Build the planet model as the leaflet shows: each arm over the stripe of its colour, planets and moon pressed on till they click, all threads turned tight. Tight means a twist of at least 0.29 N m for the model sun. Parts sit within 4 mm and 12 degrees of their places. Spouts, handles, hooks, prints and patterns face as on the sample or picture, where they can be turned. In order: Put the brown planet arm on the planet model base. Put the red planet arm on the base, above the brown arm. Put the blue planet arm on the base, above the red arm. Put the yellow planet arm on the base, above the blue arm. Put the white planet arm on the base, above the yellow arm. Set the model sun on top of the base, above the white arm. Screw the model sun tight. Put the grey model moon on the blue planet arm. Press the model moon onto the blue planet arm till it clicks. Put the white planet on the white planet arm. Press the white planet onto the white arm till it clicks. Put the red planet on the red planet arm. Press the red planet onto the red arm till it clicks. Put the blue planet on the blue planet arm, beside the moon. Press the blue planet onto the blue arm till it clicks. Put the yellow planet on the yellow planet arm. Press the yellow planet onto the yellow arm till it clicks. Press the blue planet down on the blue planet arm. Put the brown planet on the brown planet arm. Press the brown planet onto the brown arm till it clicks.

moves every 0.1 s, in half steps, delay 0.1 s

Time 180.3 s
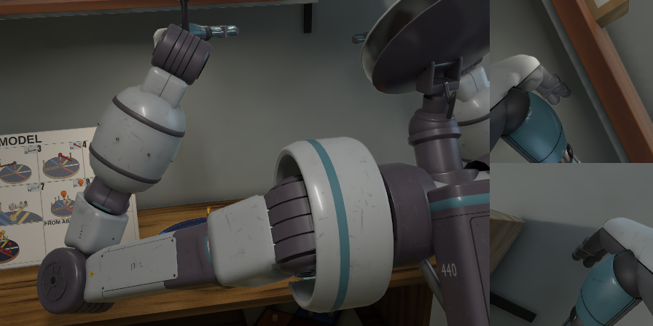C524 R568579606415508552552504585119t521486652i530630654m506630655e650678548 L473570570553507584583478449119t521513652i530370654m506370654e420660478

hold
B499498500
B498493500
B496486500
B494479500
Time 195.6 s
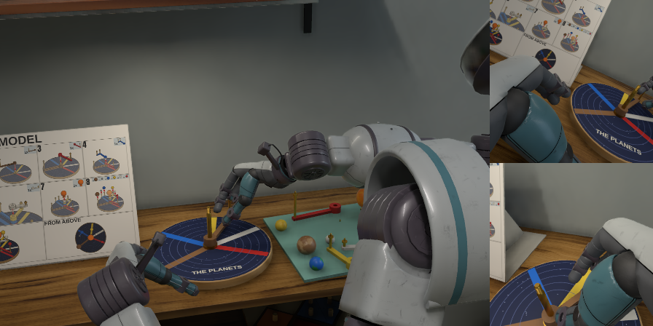C524 R484668558442578478465500594024t522528653i523588655m508555587e636642566 L456666492551561560573505432119t521514652i530370654m506370654e508702372

R563510580496496503500m500499505e580498508
R552528576m500500502e565508502
R518536546499498502500m500500502e529516498
R486528513m500500501
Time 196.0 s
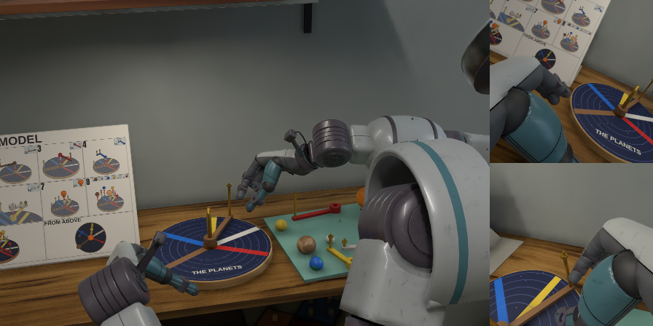C524 R495669573441577476463502593023t522527653i523588655m509554592e652640568 L456666493551561560573505432119t521514652i530370654m506370654e508702372

R471516498
R474504502500498500500
R474498511500496500500
R465498515500492500500
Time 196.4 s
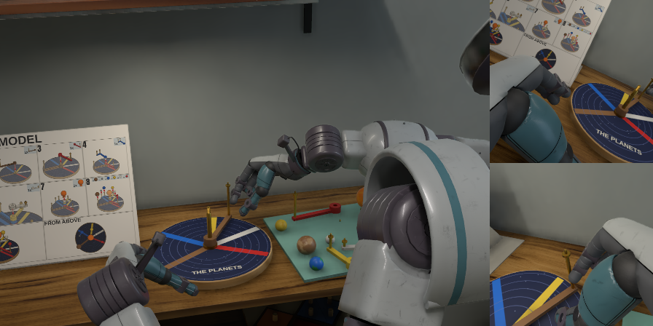C524 R491673575441577474462501592023t521527653i523588655m509554593e649642567 L456666492551561560573505432119t521514652i530370654m506370654e508702372

R441500516500484500500e449478502
R420500513500478500500e429470500
R407500503502476501500e413472493
R403500490502476501500e407480486
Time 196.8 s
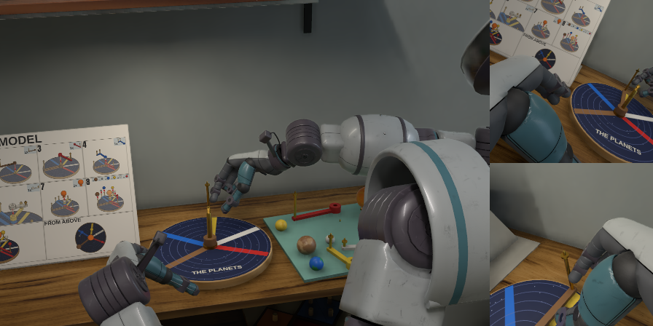C524 R477673578445577467450502587023t521527653i523588655m509554593e638638567 L456666493551561560573505432119t521514652i530370654m506370654e508702372

R405500473500474500500e406484480
R410500457500474500500e409490475
R419498439502474501500e419492473
R430500427502474501500e430478478
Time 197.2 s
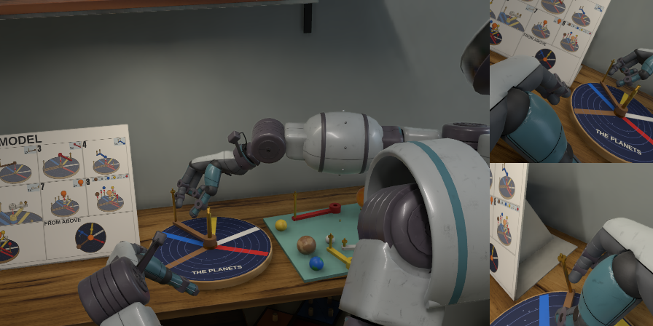C524 R458673571453577457434502575023t521527653i523588655m509554593e618634563 L456666493551561560573505432119t521514652i530370654m506370654e508702372

R447500418500474500500e444478481
R461500413500474500500e456494480
R479500406500474500500e472508485
R495500406499474502500e487514491
